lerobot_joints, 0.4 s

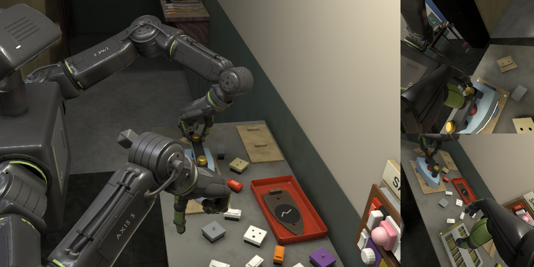R joints 129 78 -95 120 108 -78 11, 378 -276 212, 0 0 -100, 82 57 0, 68, tips 15 5 125, 24 88 126, 6 88 126, -10 40 66, -21 39 59. L joints 116 12 -115 72 134 -116 -158, 438 116 127, 0 0 -100, 85 -53 0, 15, tips 16 -32 124, 24 -62 125, 6 -61 126, -10 -43 56, -22 -42 51. Torso joints 270. Base. Camera 271 -856 782, 15 82 -55, 99 -16 3
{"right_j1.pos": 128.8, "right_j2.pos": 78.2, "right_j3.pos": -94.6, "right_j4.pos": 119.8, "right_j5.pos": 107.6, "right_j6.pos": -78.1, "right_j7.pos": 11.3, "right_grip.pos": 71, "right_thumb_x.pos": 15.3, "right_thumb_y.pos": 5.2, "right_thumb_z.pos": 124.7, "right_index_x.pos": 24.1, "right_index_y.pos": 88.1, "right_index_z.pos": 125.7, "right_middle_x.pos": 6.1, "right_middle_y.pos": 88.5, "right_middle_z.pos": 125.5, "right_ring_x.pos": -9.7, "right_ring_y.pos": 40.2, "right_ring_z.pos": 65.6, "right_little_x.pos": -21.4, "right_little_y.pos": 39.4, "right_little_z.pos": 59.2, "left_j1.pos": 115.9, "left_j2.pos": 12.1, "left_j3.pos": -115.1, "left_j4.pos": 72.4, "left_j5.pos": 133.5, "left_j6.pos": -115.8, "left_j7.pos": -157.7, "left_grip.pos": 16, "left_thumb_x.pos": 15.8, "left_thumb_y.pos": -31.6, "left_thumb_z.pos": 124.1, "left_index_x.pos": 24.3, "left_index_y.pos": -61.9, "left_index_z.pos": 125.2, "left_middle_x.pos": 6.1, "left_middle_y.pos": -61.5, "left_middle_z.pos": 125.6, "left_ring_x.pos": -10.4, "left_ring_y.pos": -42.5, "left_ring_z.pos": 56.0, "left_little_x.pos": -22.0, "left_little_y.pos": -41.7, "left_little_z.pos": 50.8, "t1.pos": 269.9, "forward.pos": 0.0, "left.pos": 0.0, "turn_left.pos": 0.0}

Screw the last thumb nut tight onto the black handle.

{"right_j1.pos": 128.8, "right_j2.pos": 78.2, "right_j3.pos": -94.6, "right_j4.pos": 119.8, "right_j5.pos": 107.6, "right_j6.pos": -78.1, "right_j7.pos": 11.3, "right_grip.pos": 71, "right_thumb_x.pos": 15.2, "right_thumb_y.pos": 4.7, "right_thumb_z.pos": 124.7, "right_index_x.pos": 24.2, "right_index_y.pos": 88.3, "right_index_z.pos": 125.7, "right_middle_x.pos": 6.1, "right_middle_y.pos": 89.4, "right_middle_z.pos": 125.5, "right_ring_x.pos": -9.7, "right_ring_y.pos": 40.2, "right_ring_z.pos": 65.6, "right_little_x.pos": -21.0, "right_little_y.pos": 39.5, "right_little_z.pos": 59.3, "left_j1.pos": 115.9, "left_j2.pos": 12.1, "left_j3.pos": -115.2, "left_j4.pos": 72.3, "left_j5.pos": 133.4, "left_j6.pos": -115.7, "left_j7.pos": -157.7, "left_grip.pos": 0, "left_thumb_x.pos": 18.0, "left_thumb_y.pos": -47.7, "left_thumb_z.pos": 118.7, "left_index_x.pos": 22.7, "left_index_y.pos": -54.6, "left_index_z.pos": 123.1, "left_middle_x.pos": 6.1, "left_middle_y.pos": -53.2, "left_middle_z.pos": 122.5, "left_ring_x.pos": -10.2, "left_ring_y.pos": -42.4, "left_ring_z.pos": 56.2, "left_little_x.pos": -21.2, "left_little_y.pos": -40.9, "left_little_z.pos": 51.2, "t1.pos": 269.8, "forward.pos": 0.0, "left.pos": 0.1, "turn_left.pos": 0.0}
